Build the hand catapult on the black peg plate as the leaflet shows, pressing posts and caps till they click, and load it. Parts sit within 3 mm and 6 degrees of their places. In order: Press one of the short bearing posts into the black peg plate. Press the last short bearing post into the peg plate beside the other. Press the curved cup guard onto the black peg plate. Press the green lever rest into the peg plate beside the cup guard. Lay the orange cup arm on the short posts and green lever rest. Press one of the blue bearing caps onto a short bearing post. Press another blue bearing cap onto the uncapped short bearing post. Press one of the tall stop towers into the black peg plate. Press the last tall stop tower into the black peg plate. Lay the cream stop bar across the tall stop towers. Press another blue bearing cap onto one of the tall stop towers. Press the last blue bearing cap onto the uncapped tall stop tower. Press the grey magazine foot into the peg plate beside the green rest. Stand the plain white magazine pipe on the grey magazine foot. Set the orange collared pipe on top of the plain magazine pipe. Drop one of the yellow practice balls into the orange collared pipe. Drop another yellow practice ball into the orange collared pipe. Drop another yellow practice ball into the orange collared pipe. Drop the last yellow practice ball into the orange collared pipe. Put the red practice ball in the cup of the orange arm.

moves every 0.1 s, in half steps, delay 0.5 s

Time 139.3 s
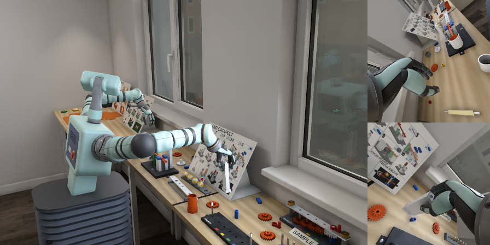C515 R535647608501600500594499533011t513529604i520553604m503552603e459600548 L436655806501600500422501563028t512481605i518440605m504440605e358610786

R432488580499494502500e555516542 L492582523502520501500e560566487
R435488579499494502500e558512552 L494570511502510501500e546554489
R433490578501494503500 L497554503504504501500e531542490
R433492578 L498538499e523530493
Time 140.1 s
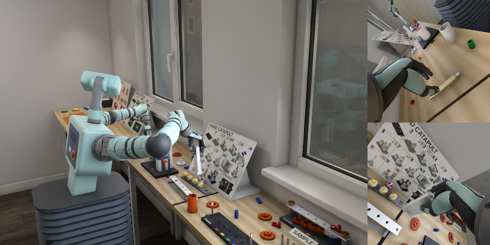C515 R505642644500600500592500540011t513529604i520553604m503552603e477604561 L432687820501600499454501589028t512481605i518440605m504440605e379639786

R433496578502496501500
R433498578502494501500
R433498576500494500500
R433500576499494502500
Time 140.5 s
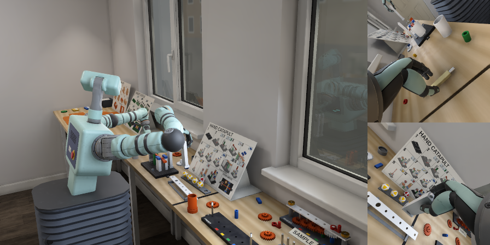C515 R491641662500600500590500543011t513529604i520553604m503552603e488603581 L431691820500600500454500589028t512481605i518440605m504440605e380641785

R435502577e489490611
R435504577504496501500
R436508575504494501500
R438510569502494501500
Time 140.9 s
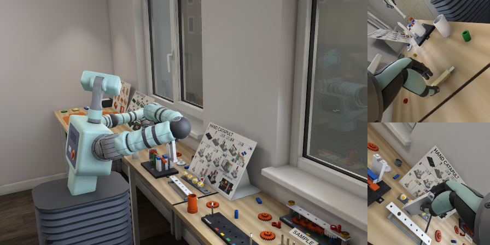C515 R476641680501600500589500546011t513529604i520553604m503552603e491597607 L431691820500600500454500589028t512481605i518440605m504440605e380641785

R446512559e472512579
R455516550502496501500
R469528536
R482542521
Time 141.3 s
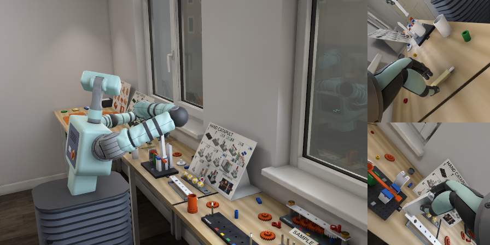C515 R461643698500600500587500549011t513529604i520553604m503552603e487593631 L431691821500600500454500589028t512481605i518440605m504440605e380641785

R491554507
R498560499e511554512
R499552496
R499538496
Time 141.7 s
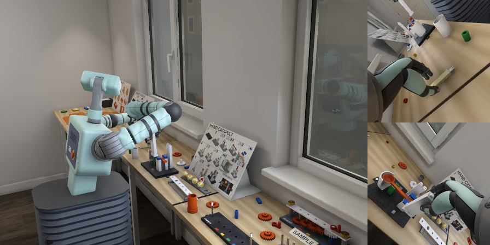C515 R450647711500600499586500552011t513529604i520553604m503552603e480595646 L431691821500600500454500589028t512481605i518440605m504440605e379641785

R499524497 L498496495
R499512497
R499506497
R499502497
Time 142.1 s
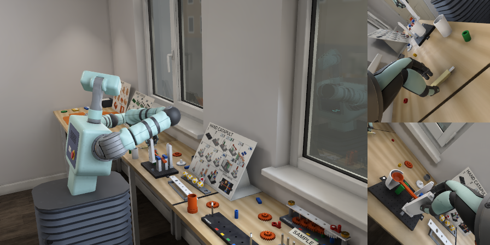C515 R448660713500600500585500552011t513529604i520553604m503552603e481604650 L432691821500600500454500589028t512481605i518440605m504440605e379641785

R499500496
R499500496
hold
hold
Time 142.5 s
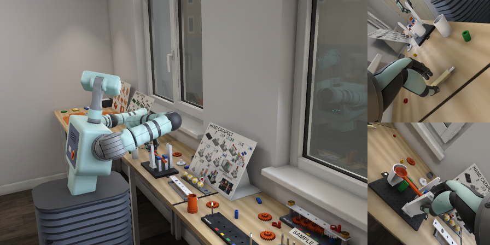C515 R448665713500600500585500552011t513529604i520553604m503552603e482607650 L431691820500600500454500589028t512481605i518440605m504440605e379641785

hold
hold
hold
R499496496 L498494493
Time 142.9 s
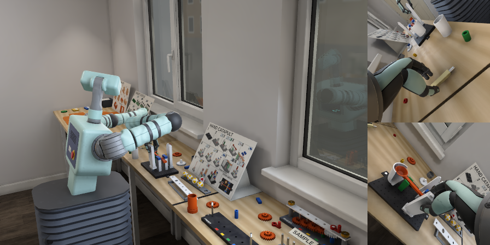C515 R448666713500600500585500552011t513529604i520553604m503552603e482607650 L431691820500600500454500589028t512481605i518440605m504440605e379641785

R500496494
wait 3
R501500498499506504500
R501504498499510510500
R498504499499508508500
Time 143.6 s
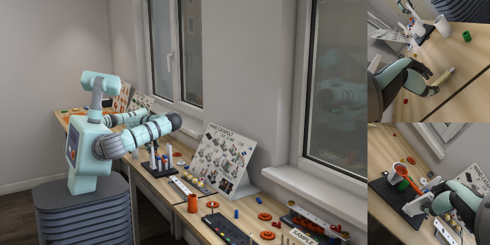C515 R448666712500600500585500552011t513529604i520553604m503552603e482607650 L432691820500600500454500589028t512481605i518440605m504440605e379641785

R499502497
hold
R501498496
hold
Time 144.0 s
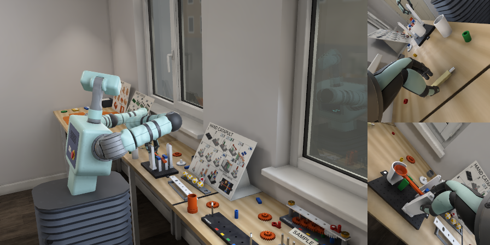C515 R449667713496600499587504549011t513529604i520553604m503552603e482608650 L431691820500600500454500589028t512481605i518440605m504440605e379641785

R500498500
R498500499
R497504497
hold
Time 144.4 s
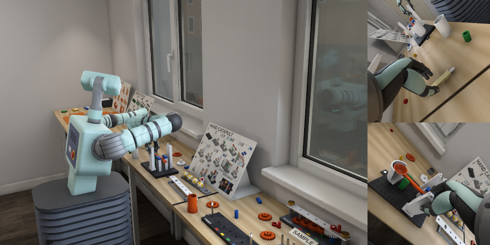C515 R449668713495600499588505547011t513529604i520553604m503552603e482608650 L431691820500600500454500589028t512481605i518440605m504440605e379641785

hold
hold
R499500497t500510497i498497499m501500501
R499506497t502521492i498489497m501497500
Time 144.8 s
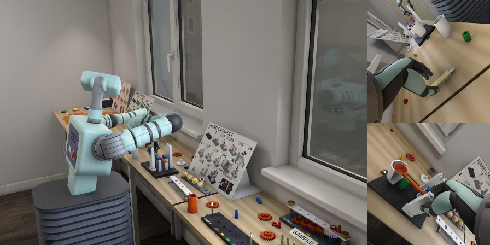C515 R449669713495600499588505547011t513529604i520553604m503552603e482609650 L431691820500600500454500589028t512481605i518440605m504440605e379641785

R499508497t503530485i498483494m501493498
R499510496i498482493m500491496
R499514496i498481492m500490496
R499518496e504526501
R501518496
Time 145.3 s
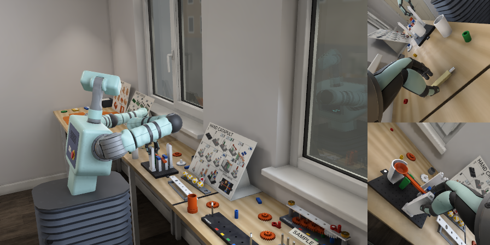C515 R449670713495600499588505547011t513530604i519554604m504554604e482610650 L431691820500600500454500589028t512481605i518440605m504440605e379641785

R501514496t504529485i499482493m501492498
R501504496
R501496496
R501496498
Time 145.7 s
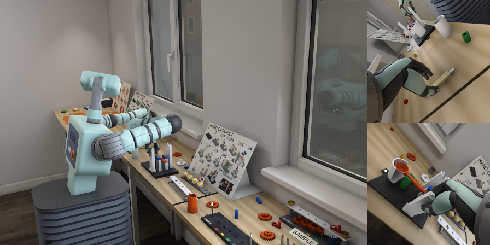C515 R448671713495600500588504547010t513531604i518553604m503553603e482611650 L431690820501600500454500589028t512481605i518440605m504440605e379641785

hold
hold
hold
Rt502523490i498487495m500494498 L499512497
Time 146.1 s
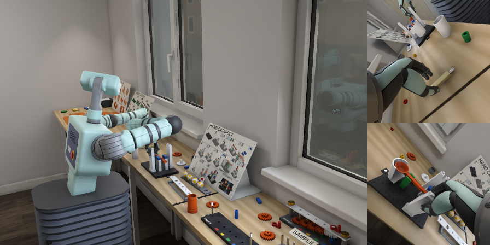C515 R448670713495600499588505547010t513530604i519552604m504553604e482611650 L431691820500600500454500589028t512481605i518440605m504440605e379641785

R501496498t501508497i499495498m500498499 L499528496499500502500
Rt500499500i500501500m500501500 L500524494
Rt500499500 L499514496
R499496496t500499500i501502500m500502500 L498504495
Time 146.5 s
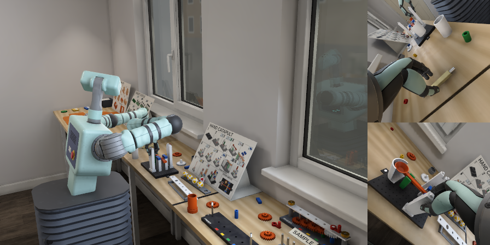C515 R448670713495600499588505547010t513530604i519552605m504553604e482611650 L431691820500600500454500589028t512481605i518440605m504440605e379641785

Rt500499499i501503500m500503500 L498498495
Rt500494499i500506500m500506500
Rt500490500i499507501m500507501
Rt499492501i499505501m500504501
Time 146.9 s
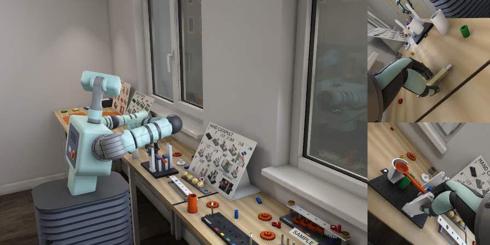C515 R449670713495600499588505547014t513527605i518553605m504554604e482611650 L432696820500600499454500589028t512481605i518440605m504440605e382643784

Ri499502501 Lt501493500i500503501m500504501
Rm499500500 Lt501491500i501505500m500507498
Lt501488498i501507499
Lt501487497i501507498m500507497
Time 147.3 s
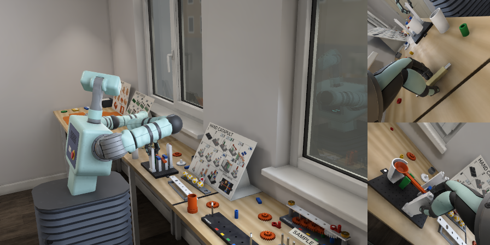C515 R449670713495600499588505547024t513523604i519559605m504559604e482610650 L432697820500600499454500589028t512481605i518440605m504440605e382643784

Lt502487496i500507498m500507497
Lt502488496i499507498m500507497
Lt501488496
Lm500507497
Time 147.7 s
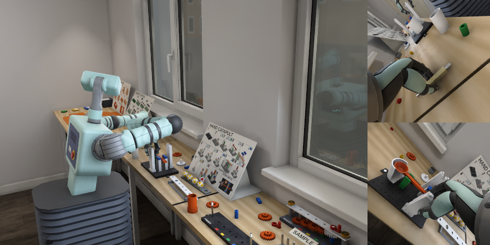C515 R449670713495600499588505547031t513518605i518561606m503561605e482610650 L432697820500600500454500589016t513474605i519444605m504446604e382643784

Lt500487495
hold
hold
R499462497 L499468491
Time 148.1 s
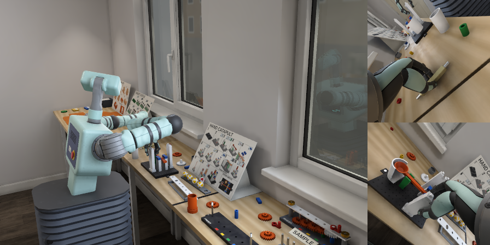C515 R449670713495600499588505547030t513517605i518561606m503561605e482610650 L432697820500600500454500589008t515469603i518447604m503449603e382643784

R499426496 L501438485
R505418487501498498500e501454479 L505422468
R517424476501496498500 L511418444501502498500e459484509
R537440456500492500500 L517424426
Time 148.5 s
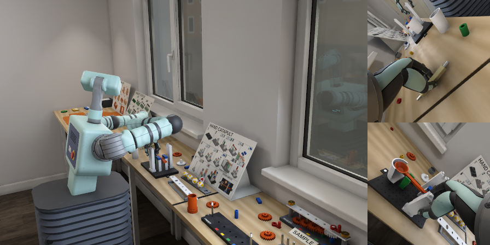C515 R449670713495600499588505547030t513517605i518561606m503561605e482611650 L432697820500600500454500589008t515469603i518447604m503449602e382643784

R555458434500490500500 L523436415498502499500
R564470425498488499500e541514400 L525446409497504501500
R565474421499486497500e538528390 L526452407
R565478421499486497500e529532387 L525458405498502499500
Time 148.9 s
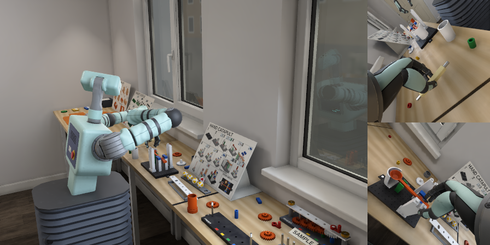C515 R451654710496600500587504549030t513518605i518561606m503561605e483600645 L433682814500600501455499589008t515469603i518447605m503449602e372639787

R565482421499488497500e517532385 L523460404
R565486421500488500500e505534381 L525464405498502499500
R565486421500488500500e494534382 L528466402498504499500
R566488419499488497500e484534387 L528470400498504499500
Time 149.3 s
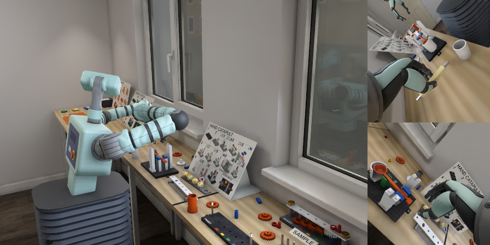C515 R464646695496600499582504557030t512518605i518561606m503561605e492601622 L439670795499600501456498590008t515469603i518447605m503449602e366635787

R566490419499486497500 L526472401498504499500
R565490421501486498500 L526474401
R565490421501488498500 L527476399498502499500
R566492419499488497500 L528476400498504499500
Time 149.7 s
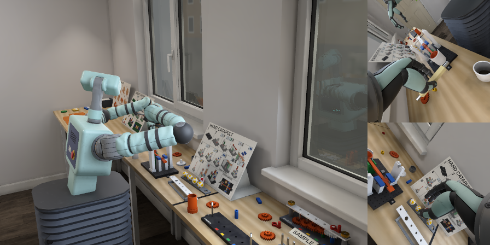C515 R479643678497600500576503565030t512518605i518561606m503561605e493608595 L445662774499600502458498591008t515469603i518447605m503449602e368634788

R565494421499486497500 L528480400
R567496422501486498500 L528484402500502500500
R565498421501486498500 L526486405
R562498426501488498500 L523492417499502497500
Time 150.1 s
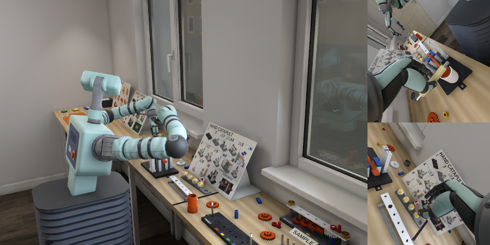C515 R494641660498600500569502572030t512518605i518561606m503561605e485612570 L451657752499600502460498592008t515469603i518447605m503449602e376634787

R557500433499488497500 L517496432499504497500
R548504442499490497500 L512504453
R535506455499494497500 L508512471
R520514473499496497500 L501512485
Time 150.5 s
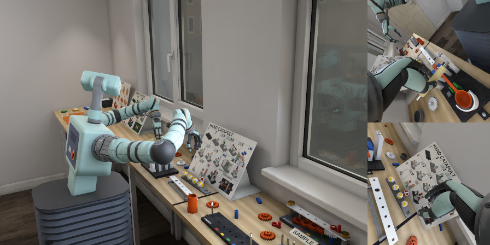C515 R510641643499600500561501579030t512518605i518561606m503561605e473610555 L457654730498600502462497593008t515469603i518447605m503449602e391633783

R509520486 L497510497
R500512494500498500500 L497506501
L497502501
L497500501
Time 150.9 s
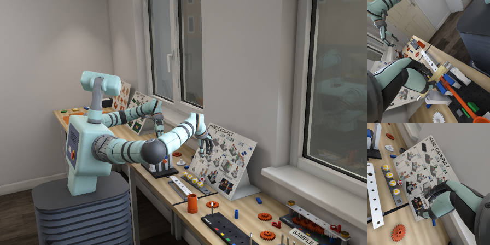C515 R521642630500600500555500583030t512518605i518561606m503561605e467607551 L461656719499600502464497593008t515469603i518447605m503449602e399635780

L497500501
hold
L498498499
hold
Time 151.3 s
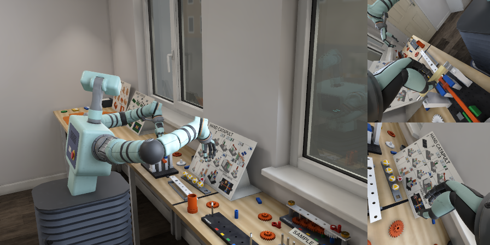C515 R523645628500600500554500584030t512518605i518561606m503561605e466607550 L461658719499600502464498593008t515469603i518447605m503449602e399637780

hold
hold
hold
R497498501 L497498503
R497498503 L496498505
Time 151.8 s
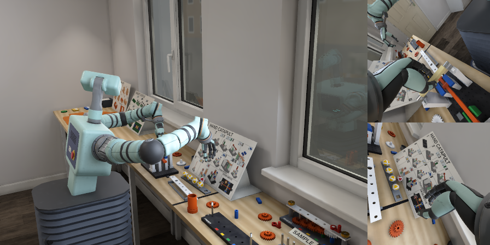C515 R523645628500600500554500584030t512518605i518561606m503561605e466607550 L461658719499600502464498593008t515469603i518447605m503449602e399637780

hold
R496496501
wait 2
L498502499499504504500
L500504500498508506500
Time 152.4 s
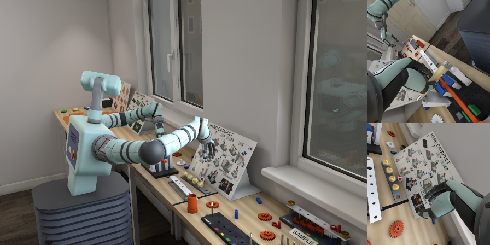C515 R523646629500600500554500584030t512518605i518561606m503561605e466607550 L461658719499600502464498593008t515469603i518447605m503449602e398637780

L499504502499506504500
L499504502
L497502501
L494500500
hold
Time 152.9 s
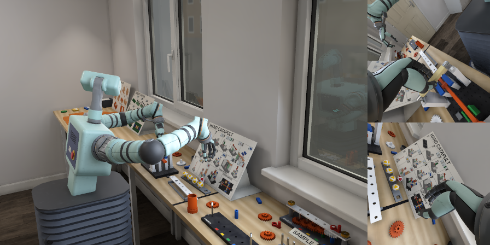C515 R522645629500600500554500584030t512518605i518561606m503561605e466607550 L461659719497600501467498594008t515469603i518447605m503449602e399637779

L498500499
L500502500
L499502502
L497502501
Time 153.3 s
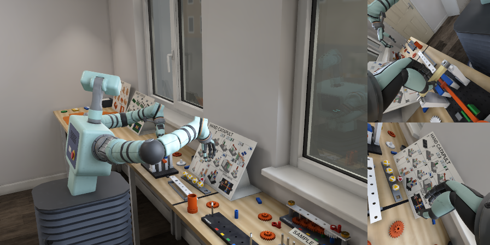C515 R522645629500600500554500584030t512518605i518561606m503561605e466607550 L461660719496600501468498595008t515469603i518447605m503449602e399638779

L496504499
hold
hold
L497498501
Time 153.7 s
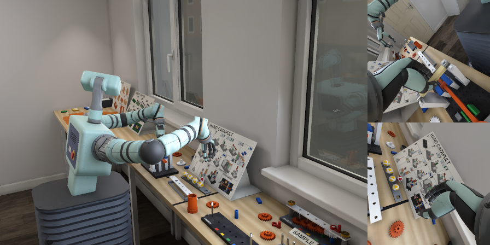C515 R522646629500600500554500584030t512518605i518561606m503561605e466607550 L461661719496600501468498595008t515469603i518447605m503449602e399638779

hold
R500494500500502500500 Lt500490497i500505499m500505498
R510484497502506501500 L498502499t500497499i500502500m500502500
R521476495506512500500 L498504499t500501500i500499500m500499500
